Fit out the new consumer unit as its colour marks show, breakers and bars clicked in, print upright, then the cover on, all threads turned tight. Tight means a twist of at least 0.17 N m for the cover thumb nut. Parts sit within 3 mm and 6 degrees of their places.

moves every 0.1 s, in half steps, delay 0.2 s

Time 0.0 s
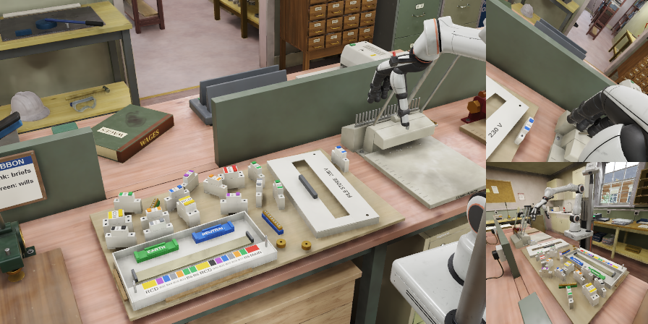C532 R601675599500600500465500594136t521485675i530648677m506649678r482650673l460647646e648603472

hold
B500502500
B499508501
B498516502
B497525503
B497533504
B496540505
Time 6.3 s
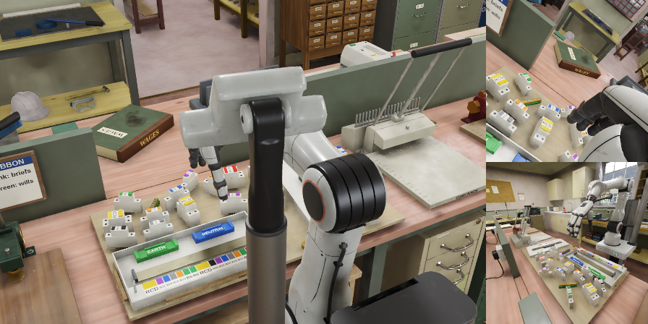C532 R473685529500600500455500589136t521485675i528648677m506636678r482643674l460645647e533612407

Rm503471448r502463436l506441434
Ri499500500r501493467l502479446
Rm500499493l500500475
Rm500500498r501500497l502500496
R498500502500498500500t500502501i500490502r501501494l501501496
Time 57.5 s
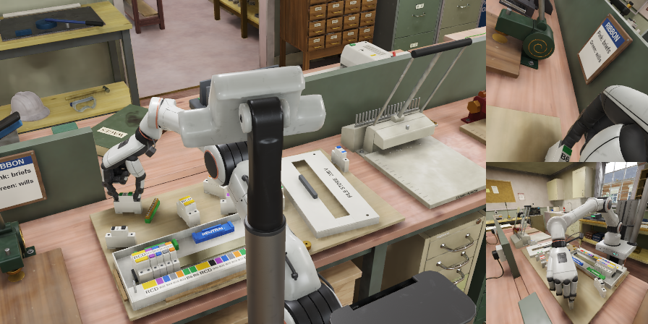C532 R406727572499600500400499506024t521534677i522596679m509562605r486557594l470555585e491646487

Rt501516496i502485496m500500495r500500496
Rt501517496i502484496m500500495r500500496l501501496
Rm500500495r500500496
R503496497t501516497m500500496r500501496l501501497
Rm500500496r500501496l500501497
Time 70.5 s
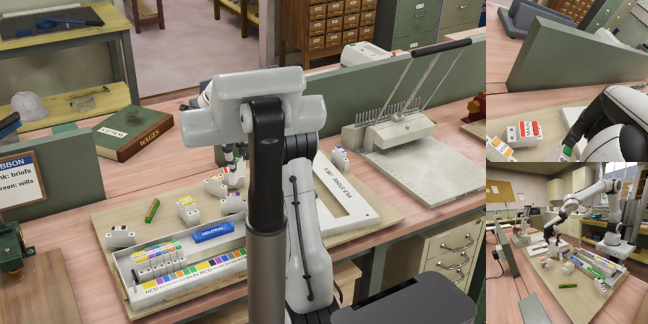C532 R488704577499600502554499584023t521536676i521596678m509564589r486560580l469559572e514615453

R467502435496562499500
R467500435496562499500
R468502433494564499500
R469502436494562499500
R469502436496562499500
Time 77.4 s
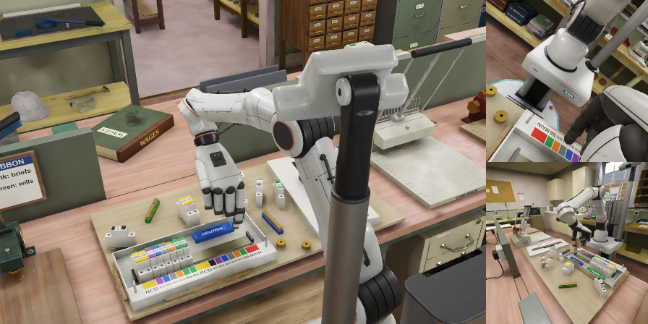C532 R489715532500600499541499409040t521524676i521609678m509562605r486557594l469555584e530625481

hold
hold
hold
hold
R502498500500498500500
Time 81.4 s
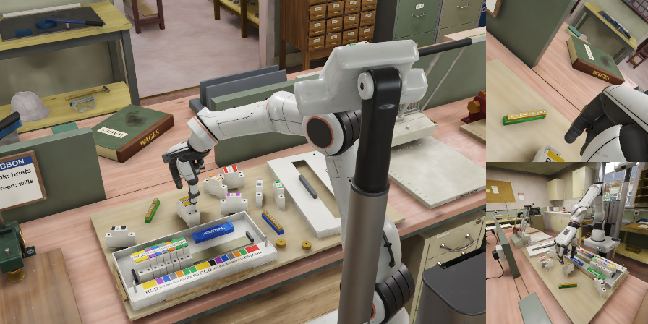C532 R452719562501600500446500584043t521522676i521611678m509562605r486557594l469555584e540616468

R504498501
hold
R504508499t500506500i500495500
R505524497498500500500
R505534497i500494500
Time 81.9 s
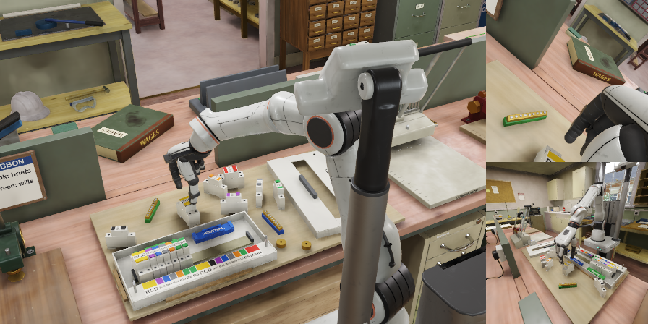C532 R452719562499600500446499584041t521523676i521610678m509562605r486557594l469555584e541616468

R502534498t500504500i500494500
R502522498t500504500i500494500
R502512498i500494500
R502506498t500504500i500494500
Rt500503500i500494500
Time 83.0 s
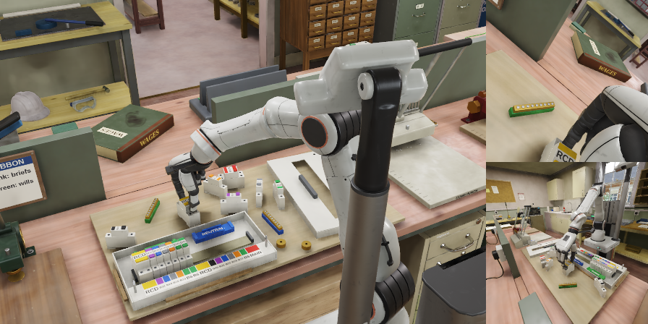C532 R452728562500600499446500584024t521533677i521596678m509562605r486557593l469555584e538617470

Rt501515497i502484496m500500495r500500496l501501496
R502496498m500500495r500500496
Rr500500496l501501497
R500496500m500500496r499501496l500501497
Rm500500496r499501496l500501497
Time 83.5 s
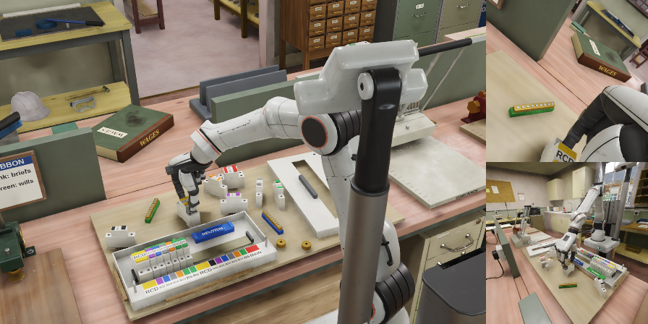C532 R452727562500600499446500584023t521534676i521594678m509561597r486557587l470557578e539617470

hold
R502492498m500501496r500501497l500501497
R503470496
R506442493
R509414475m500502498r500502498
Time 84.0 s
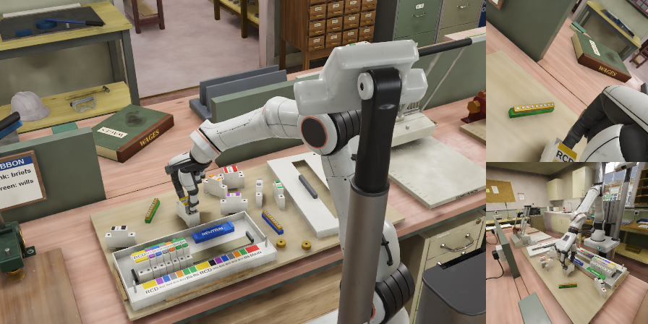C532 R452727562500600499446500584023t521534676i521594678m510562592r486558582l469559574e538617470

R514402452500504500500
R521418419500506500500
R526448395498508500500
R531480380498510500500
R531504380498510498500
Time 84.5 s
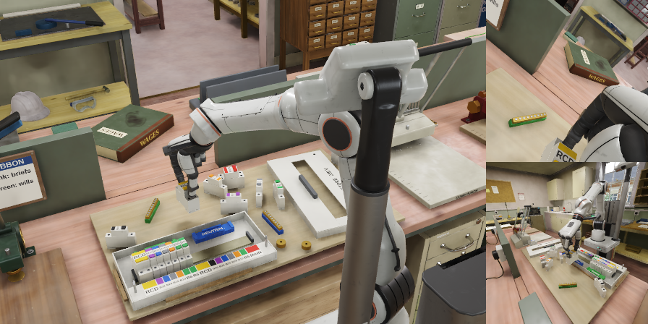C532 R456706549499600500449499586024t521534676i521594678m510564589r486560580l469559573e552611454

R529532390498508498500
R526552403496506497500
R517562438496504497500
R508554473
R502534490
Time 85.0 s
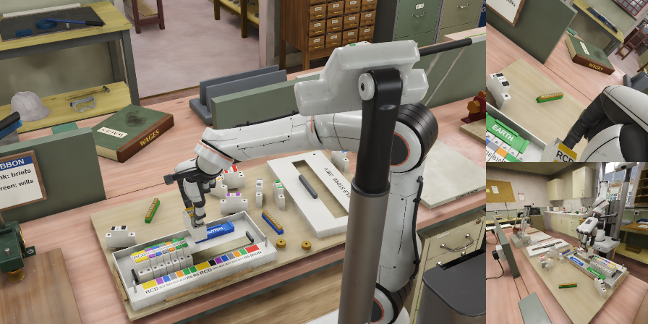C532 R463712521499600501456499590024t521534676i521594678m510564588r486560580l469559573e564610443

R502510498
hold
hold
hold
hold
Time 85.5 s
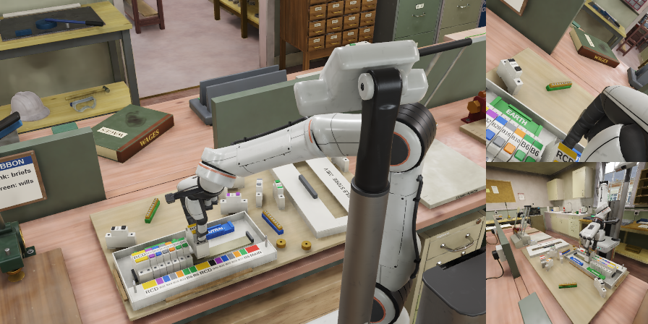C532 R463718519500600500456500590024t521534676i521594678m510564588r486560580l469559573e563610444

hold
R502500500
hold
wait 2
R495508497
R487518493
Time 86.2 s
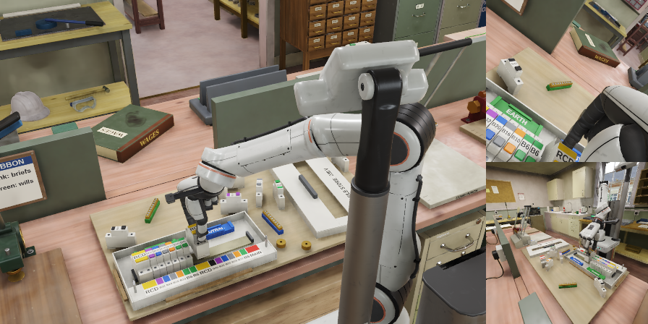C532 R463718519500600500456500590024t521534676i521594678m510564588r486560580l469559573e563610444

R488522491
R493520494
R498520498
R500518498
R500516498
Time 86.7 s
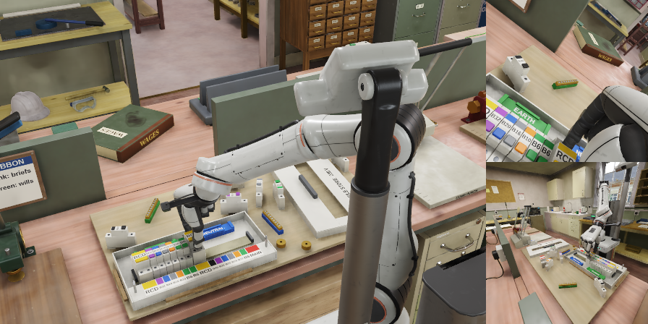C532 R460724518500600500456500590024t521534676i521594678m510564588r486560580l469559573e558610446

R502518500
R502518500
R502526498
R502530498
R502532498
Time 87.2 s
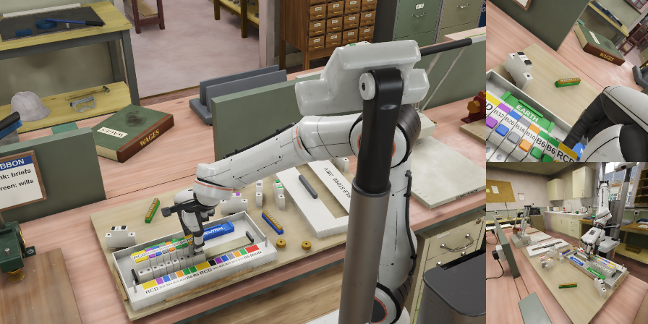C532 R460727518499600500457500590024t521534676i521594678m510564588r486560580l469559573e557610447

R502522498
R502510498
R502500498
R502492498
R502492498500500500500
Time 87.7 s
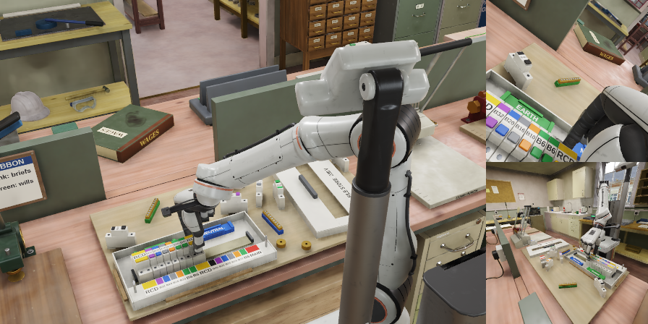C532 R460727518500600500457500590024t521534676i521594678m510564588r486560580l469559573e557610447

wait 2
R500496500t501507499i501492498
Rt500499500i500499500
Ri500501500
R500490500t500499500i500502500
R498468502500498500500t500499500i500502500
R489450504500492500500t500498500i500503500
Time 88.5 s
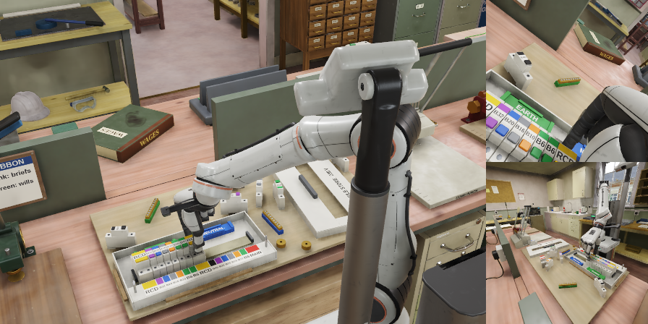C532 R460726518500600500457500590027t520532677i521596678m510564588r486560580l469559573e558610447

R465456511500476500500t500492500i500510500m500498506r500500504l501498503
R437474518498460500500t501489500i501513500m500497510r500498505l501496505
R426486521498454500500t501492500i500511500m499498512r500496506l501498507
R430492522500454502500t501497500m499500509r500498507l500499504
R437494520501458504500m499500507l500500503
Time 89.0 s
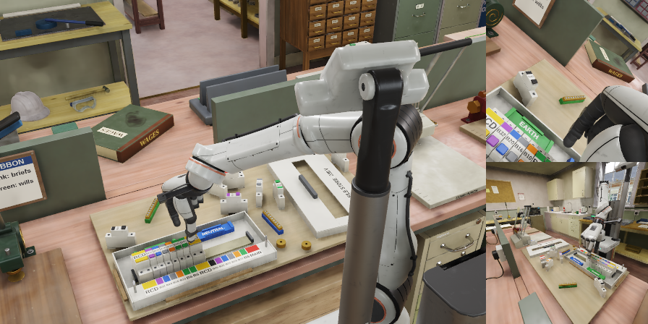C532 R450717520501600499438501579040t521523677i521608678m510562596r486559584l470556576e553611450

R439496520501460504500m500500504r500500506l500500502
R435498519499458504500r500500503l500500502
R434500521499458504500r500500503l500500502
R432502521499458504500m500500501r499500502l500500502
R428502520499454504500l501500502
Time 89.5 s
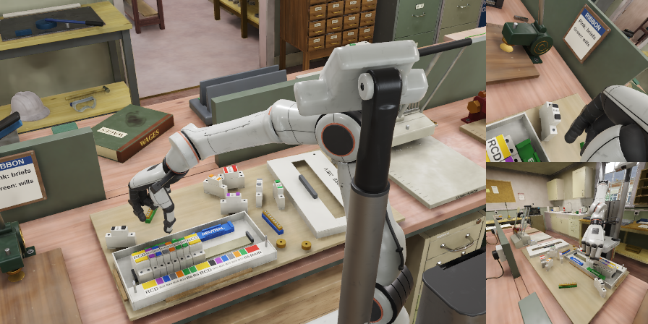C532 R432716526501600500412501548043t521522677i521611678m509562605r486557592l469556581e540614460

R424504521499450504500l501500502
R426508521499452504500
R441512516499464504500
R463514509499476504500
R485506503
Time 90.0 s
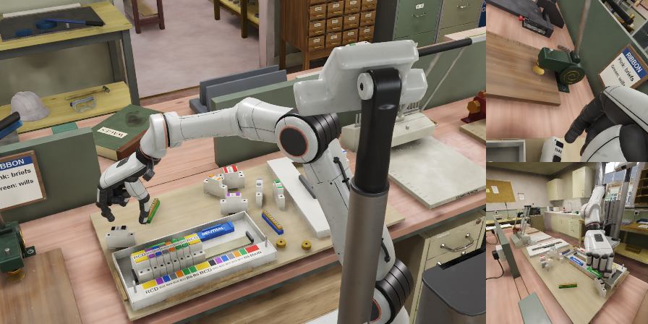C532 R412717531501600500400501507043t521522677i521611678m509561605r486557594l470556584e523625475

hold
hold
hold
hold
hold
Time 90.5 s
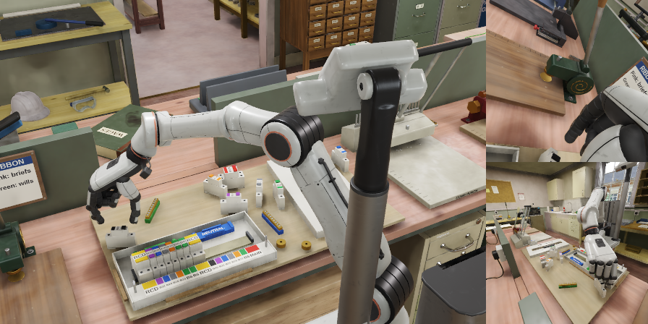C532 R408719532499600500400499500043t521522677i521611678m509561605r486557594l470556584e521627477

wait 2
R505514497t500505500i500496500
R505530497500498498500t500506500i500495500
R504536499i500495500
R502528500t500505500i500495500
R502518498t500504500i500495500
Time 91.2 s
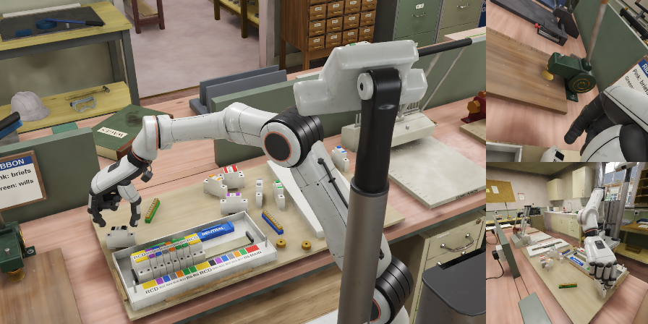C532 R409723532500600500400500499037t522526677i521607678m509561605r486557594l470556584e520628478

R502510498t500504500i500495500
Rt500504500i500495500
Rt500504500i500495500
Rt500504500i500495500
Rt500504500i500494500
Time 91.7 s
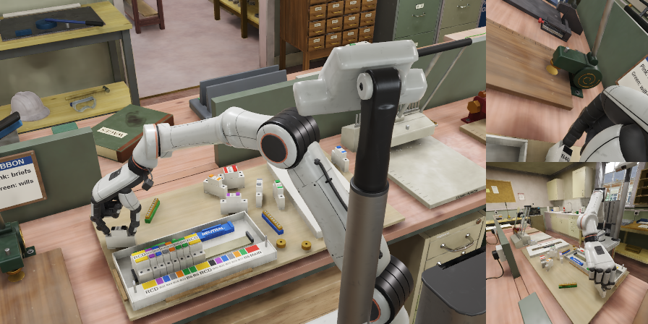C532 R409727532500600500400500499029t521532677i521602678m509561605r486557594l470556584e519629478

Rt500504500i500494500
Rt500502499i500496499
R502494498t501508498i501492498m500500497r500501497l500500498
R504472499498502500500t501514496i502487496m500499495r500500496l501500496
R511442498500504500500t501516497i502486497r500500496l501501496
R531416496500516500500i501486497m500500495r500500496l501501496
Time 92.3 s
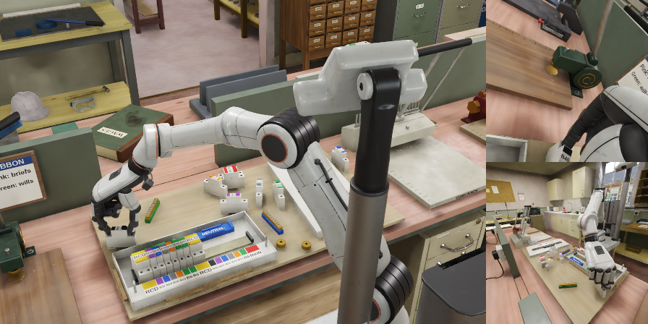C532 R409727532500600500400500499023t521535677i522597678m509561605r486557593l470556584e519629478

R555410489500528500500m500500495r500500496l501501497
R576426487500538500500i501485496r500501496l501501497
R589450484500546498500m500500496r500501496l500501497
R600470482500552498500m500500496r500501496l500501497
R602482480500552498500
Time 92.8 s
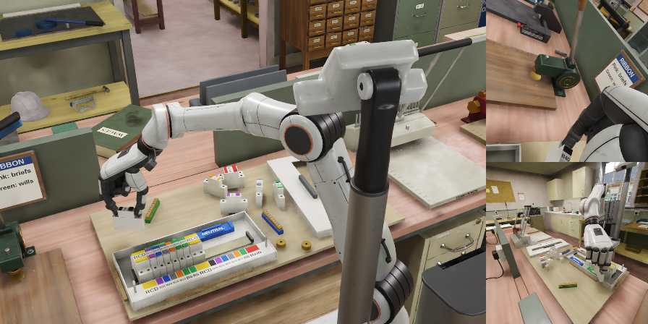C532 R421707530499600499403499523021t521536676i521596678m509561596r486557586l470558577e537616464

R602492482501552496500m500501496r500501496l500501497
R600496482501552496500
R598498481501550496500
R602500482501552496500m500502498r499502498
R597508483501550496500
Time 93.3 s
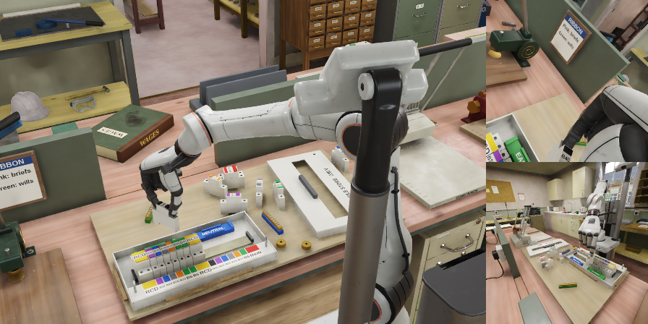C532 R445704526498600499422499563022t521536677i521596678m509562591r486558581l469559573e555610450

R587534485501544496500
R566560489501534494500
R534568493499518494500
R511556496
R502530498
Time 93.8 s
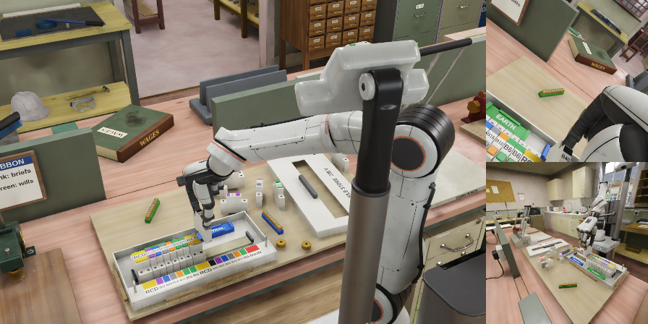C532 R469713522498600500456499590023t521536677i521596678m509564589r485560580l469559573e568610441

R502508500
hold
hold
hold
hold
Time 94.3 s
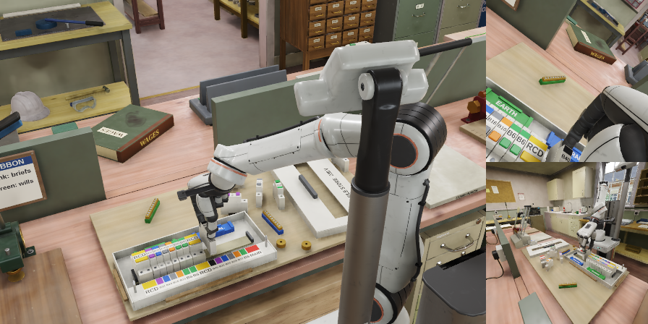C532 R470718521500600500457500590023t521536677i521596678m509564589r485560580l469559573e566610442

hold
R500500502
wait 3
R495506495502498500500
R488516491
R488522491500498500500
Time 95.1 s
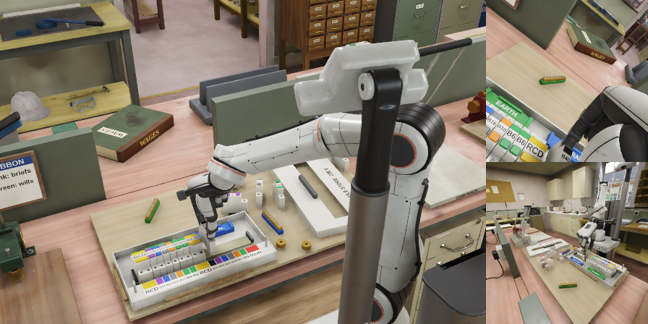C532 R469718522500600500457500590023t521536677i521596678m509564589r485560580l469559573e565610442

R493522494
R496520497
R500518498
R500516500500500502500t500515497r500501499
R502514500
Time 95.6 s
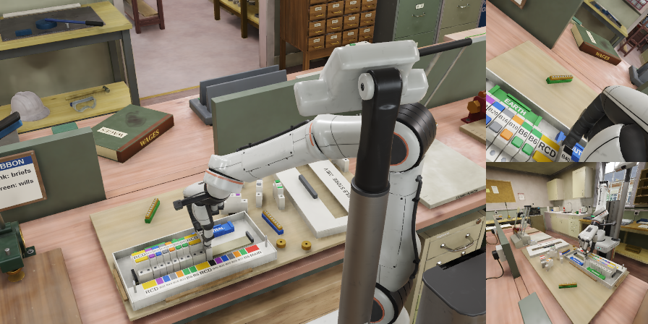C532 R466724520500600500455500590023t521536677i521596678m509564589r485560580l469559573e562610445

R502518500
R502524498
R502528498
R504530499
R504520499
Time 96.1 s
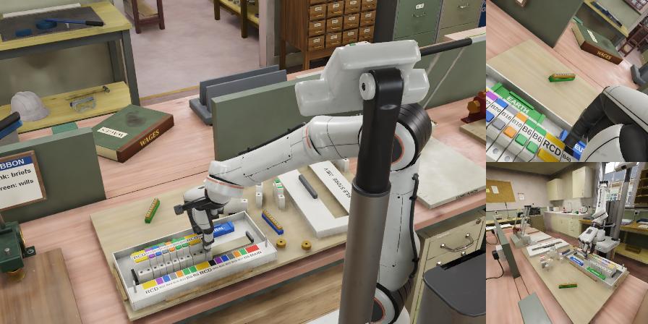C532 R466727520499600500455499590023t520536676i521596677m509564589r486561579l469559572e561610446

R504508499
R504498499
R502490498
R502490500
R502492500
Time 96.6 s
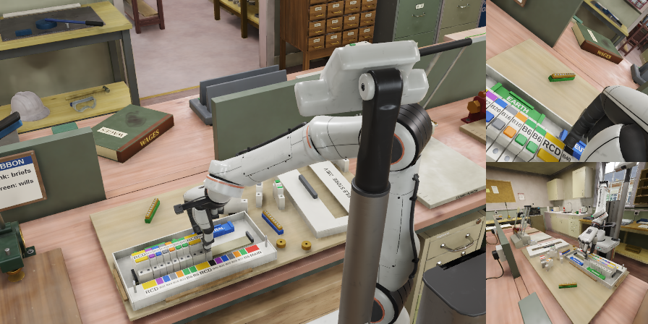C532 R466726520500600500456500590023t520536676i521596677m509564589r486561579l469559572e561610445

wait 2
R502494500t500507499i501492499
R502496500t500501500i500500501
R502494500t500499500i500501500
R502490500t500499500i500502500
R504470501500498500500t500498499i500502499
R505454505500494500500t500498500i500503500
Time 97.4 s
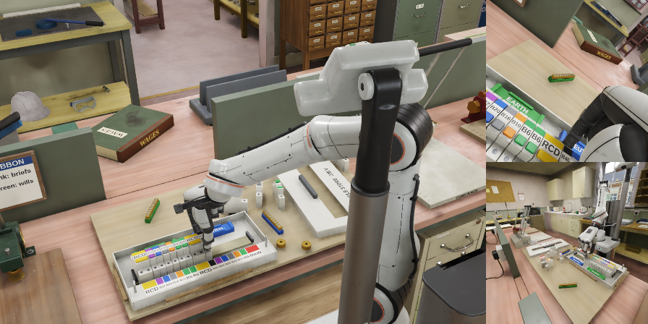C532 R466726520500600500455500589025t521534677i521598679m509564589r486561579l469559572e562610445

R512460523500486500500t500492500i500508500m500499506r500500504l501498503
R519478539498476500500t500489500i500511500m500499508r500498505l501496505
R520488543498472500500t501490500m500499508r500497510l501497508
R518492542500472500500t501495500m500500509l500499505
R520494541502474500500m500500508r500500505l501500503
